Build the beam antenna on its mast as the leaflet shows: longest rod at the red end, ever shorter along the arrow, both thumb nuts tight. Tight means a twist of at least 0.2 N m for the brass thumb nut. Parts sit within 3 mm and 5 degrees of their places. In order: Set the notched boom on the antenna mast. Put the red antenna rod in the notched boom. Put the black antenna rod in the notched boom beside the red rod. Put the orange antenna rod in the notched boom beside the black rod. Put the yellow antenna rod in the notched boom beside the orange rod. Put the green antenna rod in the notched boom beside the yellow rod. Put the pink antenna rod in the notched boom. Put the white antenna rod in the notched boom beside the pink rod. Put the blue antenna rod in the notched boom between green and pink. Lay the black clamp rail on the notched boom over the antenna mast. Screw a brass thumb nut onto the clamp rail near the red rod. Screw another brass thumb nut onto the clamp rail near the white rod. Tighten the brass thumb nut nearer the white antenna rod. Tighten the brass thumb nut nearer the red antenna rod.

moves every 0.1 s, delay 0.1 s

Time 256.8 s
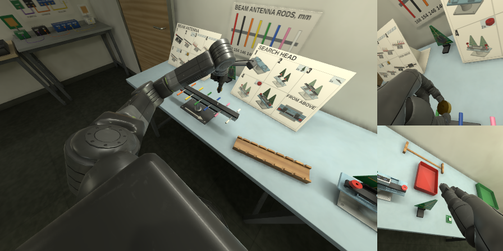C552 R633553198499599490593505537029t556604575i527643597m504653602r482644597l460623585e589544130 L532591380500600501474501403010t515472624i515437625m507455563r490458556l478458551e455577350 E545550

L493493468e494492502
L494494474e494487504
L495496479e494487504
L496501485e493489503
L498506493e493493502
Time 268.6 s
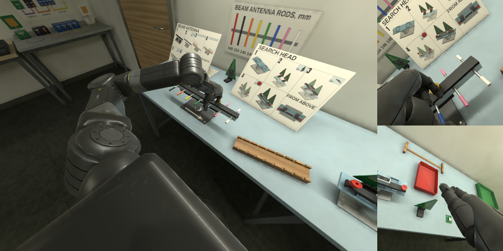C552 R633553198499599490593505537029t556604575i527643597m504653602r482644597l460623585e589544130 L520596356500600500420500440028t515485624i516427625m507457574r490460566l479461559e424565345 E545550

L500501515i498489500
L504501512i498488500
L508501508i499488500
L511500504i500490500
L512500500
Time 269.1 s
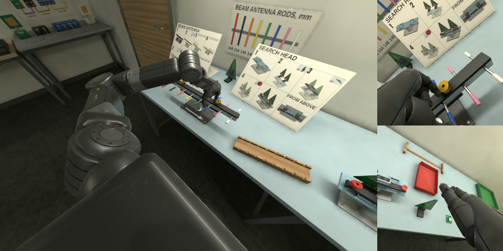C552 R633553198499599490593505537029t556604575i527643597m504653602r482644597l460623585e590544130 L520596361500600500421500439032t515485624i514420625m507457574r490460566l479461559e424565345 E545550

L512500495
L511500493i501501500
L509500490i502504500
L507499489i502507500
L503499488i501508500
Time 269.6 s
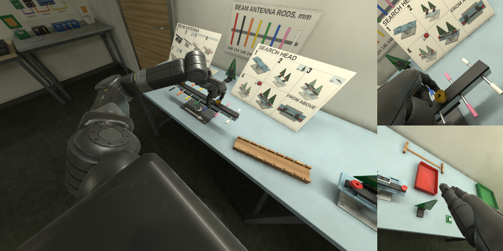C552 R633553198499599490593505537029t556604575i527643597m504653602r482644597l460623585e589544130 L524596359500600500421500439036t515485624i514412625m507457574r490460566l479461559e429568346 E545550

L500500489i501510500
L496500491i501511500
L493500493i500511500
L491500497i500510500
L490500501
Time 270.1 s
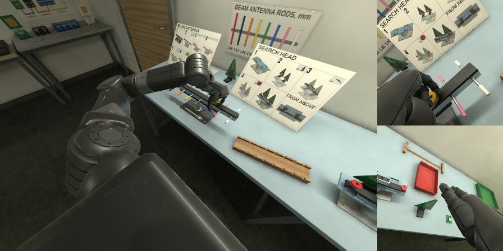C552 R633553198499599490593505537029t556604575i527643597m504653602r482644597l460623585e589544130 L524596354500600500421500439031t515485624i516422625m507457574r490460566l479461559e429568347 E545550

L490500506
L490499509i499499500
L491499511i499497500
L493500513i498495501
L496501514i498493501
